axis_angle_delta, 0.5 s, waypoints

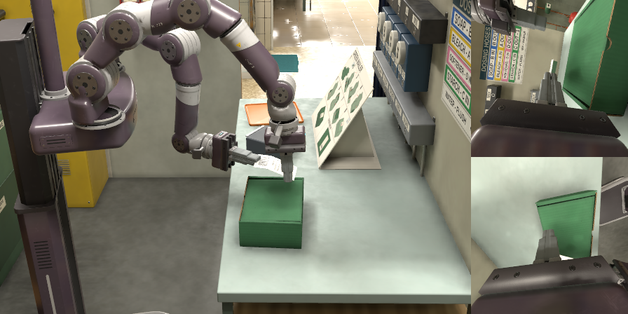R 507 -330 179, 7 -3 -100, -96 27 -7, 0. L 453 -168 148, 78 -62 -7, -6 3 -100, 0. Base. Camera 191 -1661 909, 12 89 -44, 99 -15 -3

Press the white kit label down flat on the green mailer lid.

right position: 0.0 0.0 0.0
left position: -2.4 -8.6 -1.3; rotation: 0.03 0.08 1.00 4.5; gripper: 0.0
base: 0.0 0.0 0.0
